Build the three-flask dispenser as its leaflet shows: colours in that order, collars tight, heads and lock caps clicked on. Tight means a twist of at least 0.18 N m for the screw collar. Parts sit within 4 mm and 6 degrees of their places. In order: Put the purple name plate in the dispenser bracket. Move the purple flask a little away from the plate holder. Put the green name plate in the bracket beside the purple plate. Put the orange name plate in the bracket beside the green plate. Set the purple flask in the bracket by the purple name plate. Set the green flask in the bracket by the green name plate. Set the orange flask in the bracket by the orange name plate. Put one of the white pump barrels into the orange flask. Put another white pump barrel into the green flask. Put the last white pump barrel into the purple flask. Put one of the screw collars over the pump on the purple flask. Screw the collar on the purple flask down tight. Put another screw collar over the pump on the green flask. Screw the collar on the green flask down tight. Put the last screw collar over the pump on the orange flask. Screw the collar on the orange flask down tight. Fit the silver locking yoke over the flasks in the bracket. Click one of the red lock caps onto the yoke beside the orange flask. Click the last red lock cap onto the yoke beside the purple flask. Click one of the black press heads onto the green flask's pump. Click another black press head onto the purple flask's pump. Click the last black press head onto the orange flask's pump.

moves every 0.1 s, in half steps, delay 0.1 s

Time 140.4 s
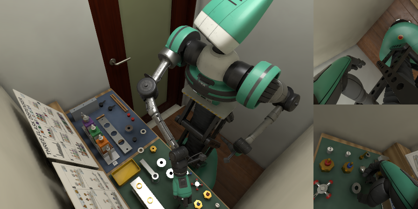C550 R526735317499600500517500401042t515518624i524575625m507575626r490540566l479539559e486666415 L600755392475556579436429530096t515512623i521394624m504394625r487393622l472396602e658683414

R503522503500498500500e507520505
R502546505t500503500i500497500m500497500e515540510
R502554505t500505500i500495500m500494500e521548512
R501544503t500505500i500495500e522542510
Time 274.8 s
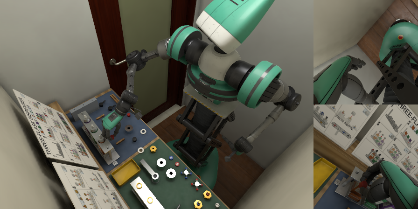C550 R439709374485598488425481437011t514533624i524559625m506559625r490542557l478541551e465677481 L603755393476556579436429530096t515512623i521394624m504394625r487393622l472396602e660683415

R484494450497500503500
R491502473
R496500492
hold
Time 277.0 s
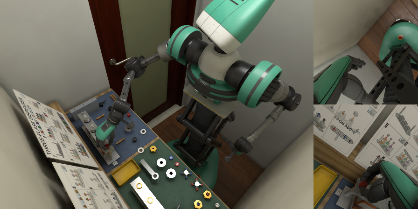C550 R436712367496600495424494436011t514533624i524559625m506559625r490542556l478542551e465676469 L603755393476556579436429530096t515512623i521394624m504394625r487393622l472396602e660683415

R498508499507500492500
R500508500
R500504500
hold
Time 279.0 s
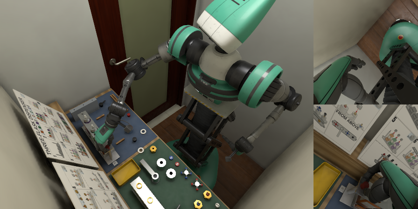C550 R436715366500600499423499436007t505536622i522555624m510560624r489543556l478542551e465677467 L603755393476556579436429530096t515512623i521394624m504394625r487393622l472396602e660683415

R498492506
R498492506
hold
hold
R501498503500500500500
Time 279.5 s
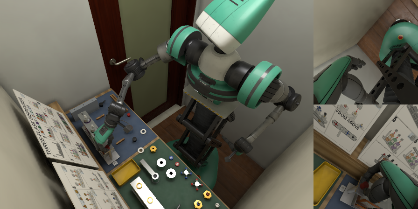C550 R436715366501600499423500436008t505536622i522555624m510561624r489543556l478542551e465677467 L602755393476556579436429530096t515512623i521394624m504394625r487393622l472396602e660683415

hold
hold
hold
R498494506t509526489i499489495m496486494
R497492508t502505499i500498499m499497499
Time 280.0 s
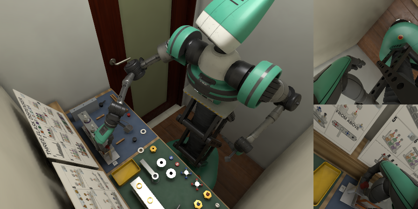C550 R436715366501600499423500436008t505536622i522555624m510561624r489543556l478542551e465677467 L602755393476556579436429530096t515512623i521394624m504394625r487393622l472396602e660683415

Rt500499500i500501500m501500500
Rt500498500i499501500m501501500
R496492505t500498500i499501500m501501500
R496490505t500500499m500500499
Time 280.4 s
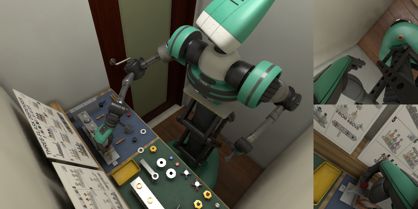C550 R436715366501600499424501435013t505533622i523559625m510564625r489543556l478542551e465677467 L603755393476556579436429530096t515512623i521394624m504394625r487393622l472396602e660683415

R497474503t502494500i499504499m500504499r500499501l500499501
R500456506t506491501i499508499m499508499r501497503
R505442527502502501500t507492502i500510499m498507500r500498506l500499504
R510444548502504501500t507496502i501506501m498502501r500499506l501499503
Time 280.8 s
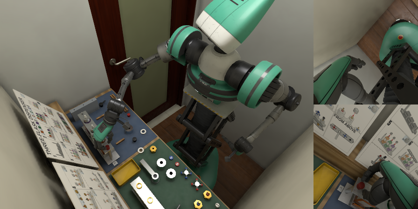C550 R436708367501600499423500436025t508527623i522565624m509569624r490541558l478541552e464675469 L602755393476556579436429530096t515512623i521394624m504394625r487393622l472396602e660683415

R514464573500506500500m498498501r500500503l501499506
R517488594500506500500t503500501m498498501r500500502
R518506601500506500500r500500502l500499504
R520518601503506499500l500500502
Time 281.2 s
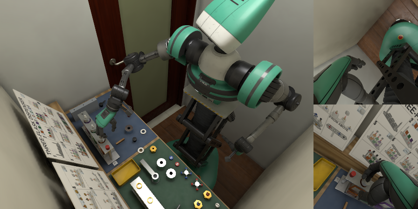C550 R440702386500600499420500440030t514524625i523569625m506569626r490540563l479539558e464672486 L603755393476556579436429530096t515512623i521394624m504394625r487393622l472396602e660683415

R519526599503508499500r500500502e513462603
R520530597500508500500r500500502
R519536594500508500500
R519540592503508499500
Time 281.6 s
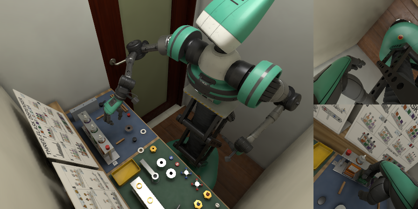C550 R443708405500600499417499444030t514525625i523569625m506569626r490540565l478539559e468662508 L603755393476556579436429530096t515512623i521394624m504394625r487393622l472396602e660683415

R518542590503506499500
R516546589500506500500
R517552587500508500500
R516556583503508499500
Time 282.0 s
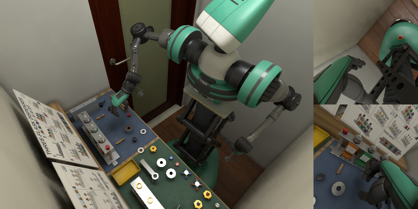C550 R447717424499600499415499448030t514525625i523569625m506569626r490540566l478539559e474643521 L603755393476556579436429530096t515512623i521394624m504394625r487393622l472396602e660683415

R514562573503506499500
R511564562500504500500
R508556541
R504544523500502500500
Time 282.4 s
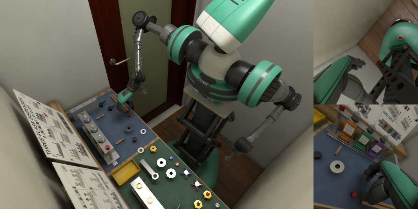C550 R451730439500600500413499451030t514525625i523569625m506569626r490540566l478539559e476635523 L603755393476556579436429530096t515512623i521394624m504394625r487393622l472396602e660683415

R503526510
hold
R500500500
hold
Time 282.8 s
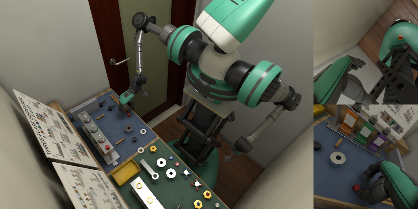C550 R451735441500600500412500452030t514525625i523569625m506569626r490540566l478539559e476637523 L603755393476556579436429530096t515512623i521394624m504394625r487393622l472396602e660683415

hold
hold
R498500499
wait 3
R498514499
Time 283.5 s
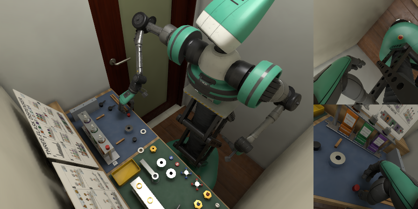C550 R451735441500600500412500452030t514525625i523569625m506569626r490540566l478539559e476637523 L603755393476556579436429530096t515512623i521394624m504394625r487393622l472396602e660683415

R498528499
R500538500
R500538500t501504500i500497500m500497500
R501534498t501507500i500495500m500494500
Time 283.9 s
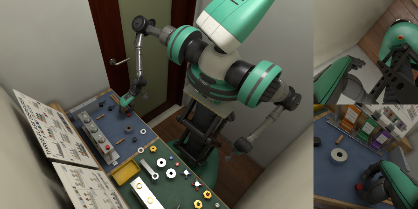C550 R451742441500600500412500452028t515525625i523569625m506569626r490540566l478539559e475643522 L603755393476556579436429530096t515512623i521394624m504394625r487393622l472396602e660683415

R500528500
R502516501t500506500i500495500m500494500
Rt500506500i500495500m500494500
Rt500505500i500495500m500494500
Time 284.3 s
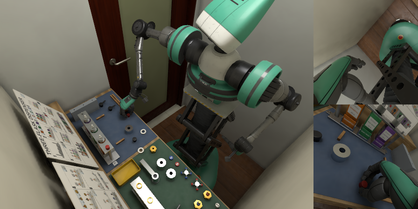C550 R451746441500600500412500452015t515532625i523562626m506562626r490540566l478539559e475647522 L603755393476556579436429530096t515512623i521394624m504394625r487393622l472396602e660683415

Rt500500499i500495500m500500499
R500500500t500506498i500498499m500497498
Rt501513496i499497498m500495497r500500498l501500498
Rt501516495i499496498m500493497r500500497
